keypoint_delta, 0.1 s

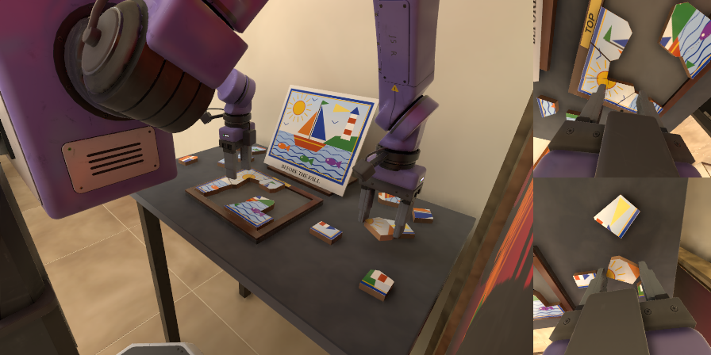R 226 316 460, 0 100 0, 73 0 -69, 58. L -69 322 705, 0 100 0, -50 0 -87, 57. Base. Camera 1179, 1 44 90, 100 -2 0

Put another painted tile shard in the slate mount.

R487500513505500498492501502 L483500541472500525523500477 B500500500
